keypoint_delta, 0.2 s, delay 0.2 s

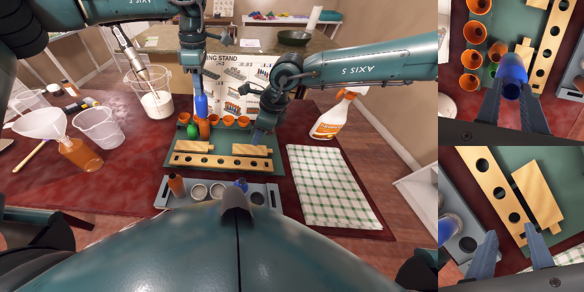R 121 341 326, -10 99 5, 38 -1 92, 34. L -64 242 446, 1 100 1, -9 1 -100, 22. Base. Head 5 50. Camera 514, 0 76 65, 100 0 0

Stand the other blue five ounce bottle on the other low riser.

R432505578484498516500498507 L421500433500500503500501494 B500500500
